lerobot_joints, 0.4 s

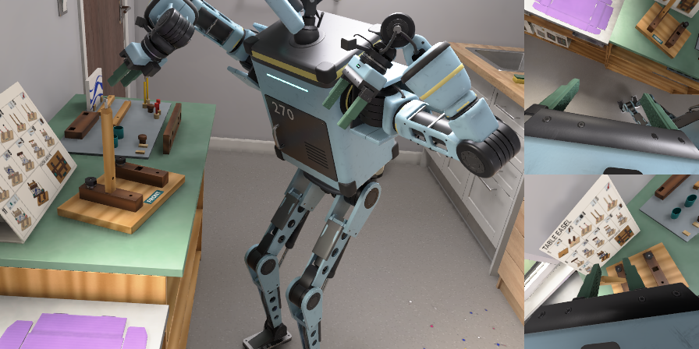R joints 150 17 -111 90 -96 102 135, 576 -171 349, 44 -54 -71, -89 -39 -25, 39. L joints 104 83 -23 135 119 -102 30, 309 321 385, 43 -26 -86, -51 -86 0, 110. Torso joints 428. Base. Camera 1147 1027 765, -60 -66 -45, -77 64 8
{"right_j1.pos": 149.8, "right_j2.pos": 17.2, "right_j3.pos": -110.9, "right_j4.pos": 90.1, "right_j5.pos": -96.2, "right_j6.pos": 101.7, "right_j7.pos": 134.8, "right_grip.pos": 36, "left_j1.pos": 104.4, "left_j2.pos": 82.6, "left_j3.pos": -22.6, "left_j4.pos": 135.0, "left_j5.pos": 118.7, "left_j6.pos": -102.3, "left_j7.pos": 30.0, "left_grip.pos": 100, "t1.pos": 427.6, "forward.pos": 0.0, "left.pos": 0.0, "turn_left.pos": 0.0}

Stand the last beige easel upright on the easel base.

{"right_j1.pos": 153.8, "right_j2.pos": 36.2, "right_j3.pos": -110.9, "right_j4.pos": 105.9, "right_j5.pos": -95.3, "right_j6.pos": 99.7, "right_j7.pos": 139.2, "right_grip.pos": 36, "left_j1.pos": 104.1, "left_j2.pos": 82.7, "left_j3.pos": -22.6, "left_j4.pos": 135.2, "left_j5.pos": 118.6, "left_j6.pos": -102.2, "left_j7.pos": 29.9, "left_grip.pos": 100, "t1.pos": 428.5, "forward.pos": 0.1, "left.pos": 0.1, "turn_left.pos": 0.0}
